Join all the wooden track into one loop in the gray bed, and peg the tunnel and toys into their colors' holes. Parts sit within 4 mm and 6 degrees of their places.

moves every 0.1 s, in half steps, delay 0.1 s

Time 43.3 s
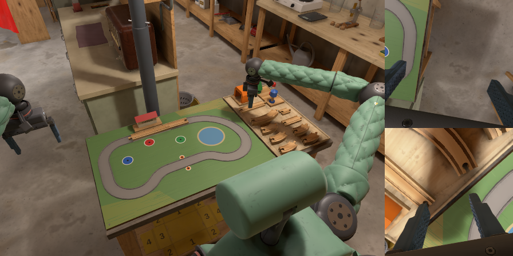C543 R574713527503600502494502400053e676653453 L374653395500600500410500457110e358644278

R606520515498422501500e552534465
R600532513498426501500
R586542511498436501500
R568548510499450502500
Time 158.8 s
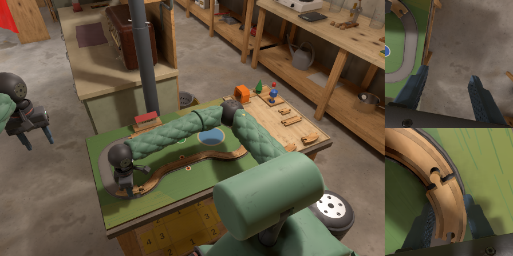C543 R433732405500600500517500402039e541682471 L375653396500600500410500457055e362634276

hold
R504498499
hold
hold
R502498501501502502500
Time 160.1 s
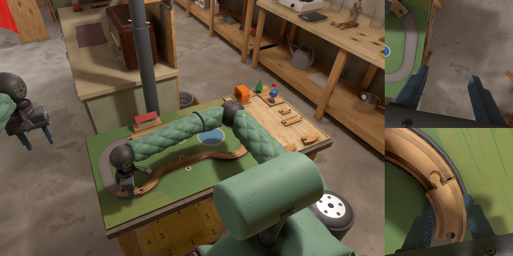C543 R434735406499600500516500401039e542684471 L375653396500600500410500457055e362634276

R502508501
R502504501
R502500499
hold
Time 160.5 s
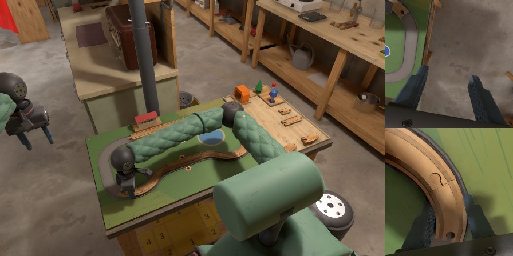C543 R434737406499600500516500401039e542685471 L375653396500600500410500457055e362634276

hold
R502500499500500500515
hold
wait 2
R502494499
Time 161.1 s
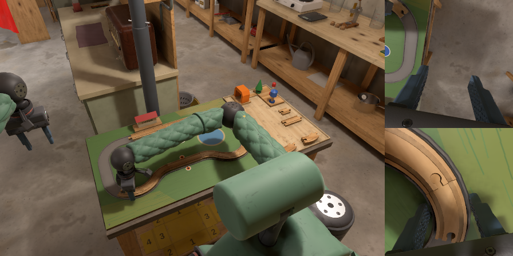C543 R434737406500600500516500401054e542685471 L375653396500600500410500457055e362634276

R502488499
R504476499
R506462500
R517446505e509472505 Le498502508
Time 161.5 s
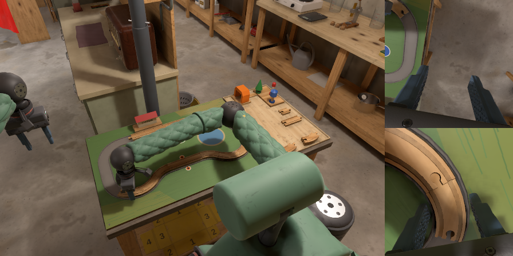C543 R434735406500600500517500401054e542684471 L375653396500600500410500457055e362634276

R538436513502498501500e530464513
R566434524502496501500e558468523
R596432537500494500500
R615434542498492499500
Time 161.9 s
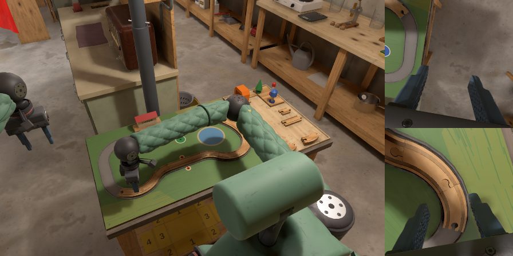C543 R441723409499600501518501402054e549676474 L375653396500600500410500457055e362634277

R624434547498492499500
R624448545501492498500
R624466545501492498500e622492519
R626480547501492498500e637500517
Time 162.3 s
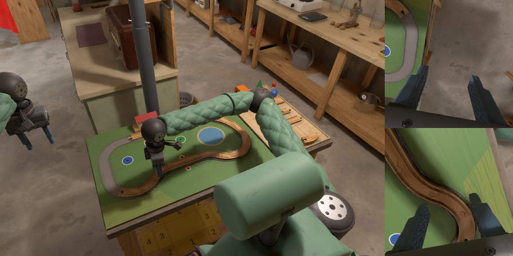C543 R466711418499600500524501403054e574672481 L375653396500600500410500457055e362634276

R626490547500492500500e637514509
R624498545499492498500e637520503
R626500547499492498500e640520493
R624500547501492498500e644514484
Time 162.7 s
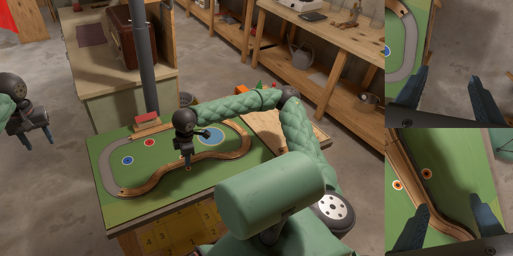C543 R493708428499600500529501404054e605673482 L375653396500600500410500457055e362634276

R626498547501492498500
R624496545501492498500
R624496545500492500500
R626500547500492500500e649518446
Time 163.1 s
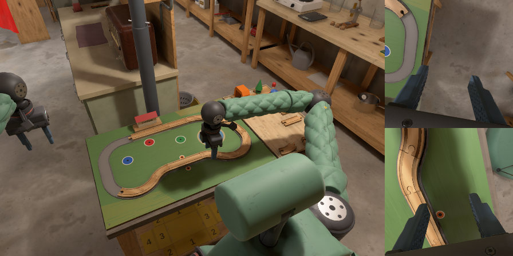C543 R519708438499600500535501406054e636676477 L375653396500600500410500457055e362635276

R624500547501492498500e637510438
R622498544501492498500e631510430
R626498547501492498500e632516420
R626498547500494500500e622510411
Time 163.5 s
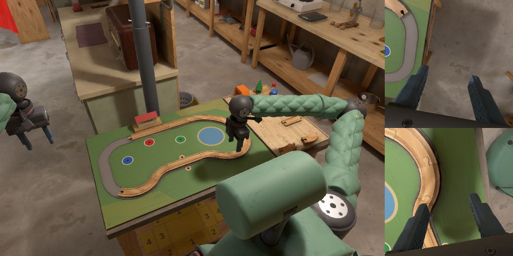C543 R545709447499600500541501409054e668678463 L375653396500600500410500457055e361634276

R626500547500494500500e618510405
R622496544500492500500e601502405
R622498546501492498500
R624498547501492498500
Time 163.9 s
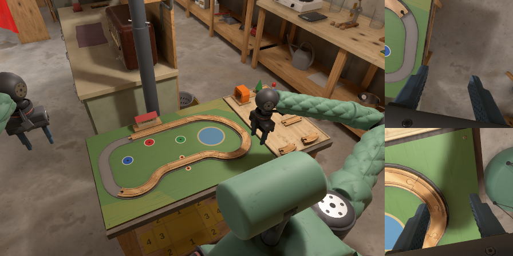C543 R572708457499600500546500411054e694680441 L375653396500600500410500457055e362634276

R624498547501492498500
R622498544500492500500
R621500544500492500500
R622508546501492498500
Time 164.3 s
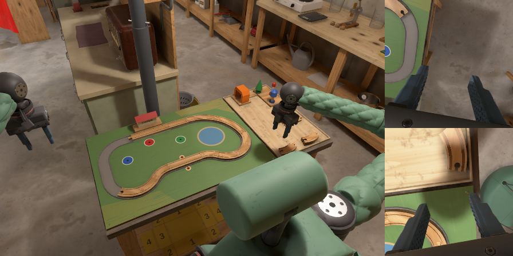C543 R599709467499600500551500414054e712680419 L375653396500600500410500457055e362634276

R620518546501492498500
R621530544502494499500e537500425
R619542543502494501500e528504433
R609550540502492501500
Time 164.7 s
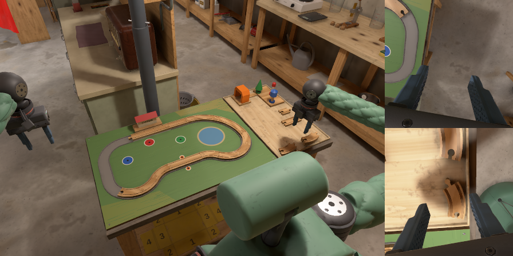C543 R625713477500600499556500417054e722679399 L375653397500600500410500457055e362634276

R588552532501494498500
R564550523501496498500
R534542512
R513530504
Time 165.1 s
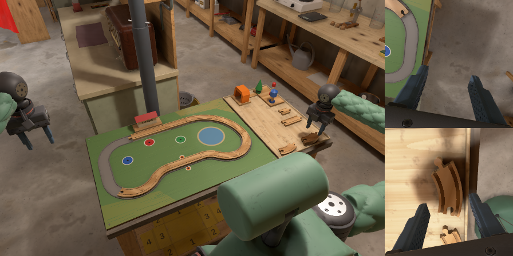C543 R645724484499600499559500420054e726678389 L376653397500600500410500457055e362634277

R502516501
R498504499
R499498498
hold
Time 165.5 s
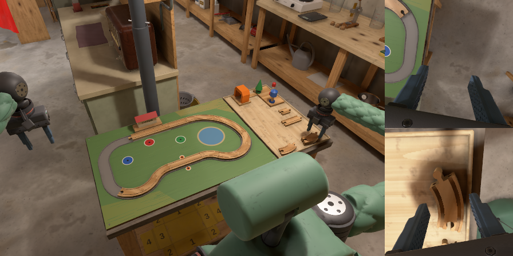C543 R646729485500600500560500420054e726678388 L376653397500600500410500457055e362634277

hold
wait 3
R497496497
hold
R497498497
